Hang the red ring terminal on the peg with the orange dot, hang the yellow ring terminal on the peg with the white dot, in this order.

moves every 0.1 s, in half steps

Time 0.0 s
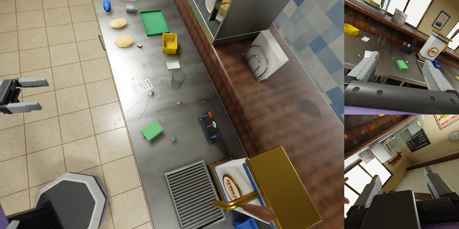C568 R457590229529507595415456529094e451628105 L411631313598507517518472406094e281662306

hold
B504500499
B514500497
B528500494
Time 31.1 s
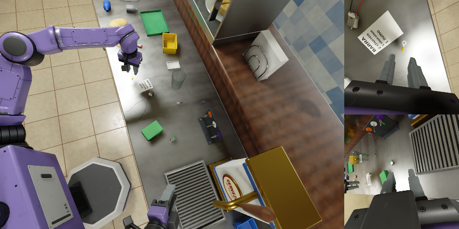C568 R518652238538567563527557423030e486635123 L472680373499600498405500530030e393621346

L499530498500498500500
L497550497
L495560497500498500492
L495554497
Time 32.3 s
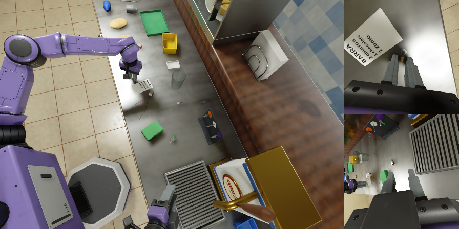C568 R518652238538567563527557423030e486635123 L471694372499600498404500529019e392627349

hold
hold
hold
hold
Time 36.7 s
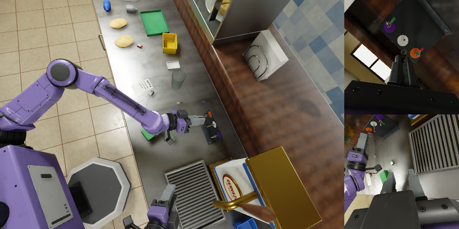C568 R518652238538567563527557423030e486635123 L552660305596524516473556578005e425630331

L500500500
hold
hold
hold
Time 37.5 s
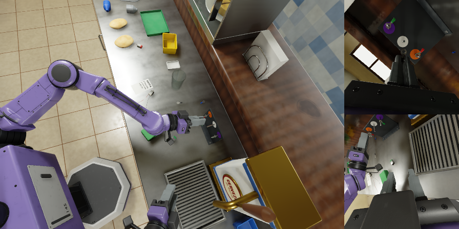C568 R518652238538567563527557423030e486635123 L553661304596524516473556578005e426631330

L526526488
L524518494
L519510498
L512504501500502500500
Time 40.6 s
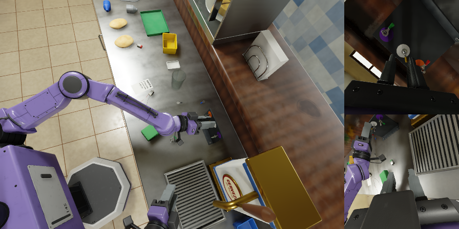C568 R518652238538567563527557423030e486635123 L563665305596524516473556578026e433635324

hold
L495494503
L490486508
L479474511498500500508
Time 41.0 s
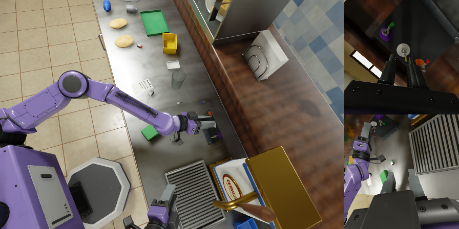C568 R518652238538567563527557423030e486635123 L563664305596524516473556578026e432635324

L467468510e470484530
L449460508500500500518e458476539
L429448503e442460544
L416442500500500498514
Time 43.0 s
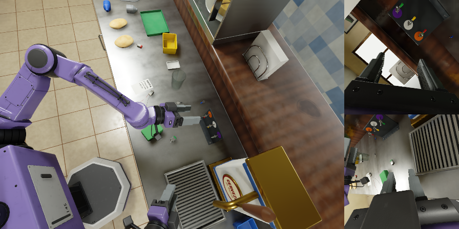C568 R518652238538567563527557423030e486635123 L540647306596524516473557578071e413622337

hold
hold
hold
hold
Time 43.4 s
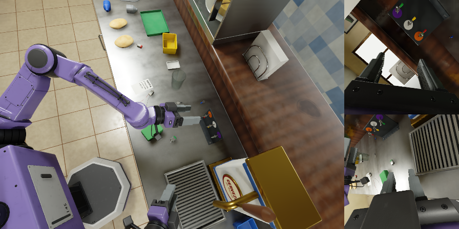C568 R518652238538567563527557423030e486635123 L540647306596524516473557578071e413622337

hold
hold
hold
hold
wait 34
done
